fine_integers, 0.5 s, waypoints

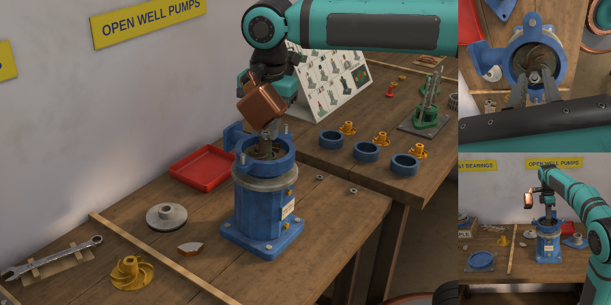R 524 -48 1010, 0 0 -100, -98 20 0, 26. Camera 348 779 1480, 25 -81 -53, -96 -29 -1
52414,-4788,100960,19878,-24261,14,2600

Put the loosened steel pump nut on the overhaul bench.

52402,-4770,101033,2411,-31300,11,2600
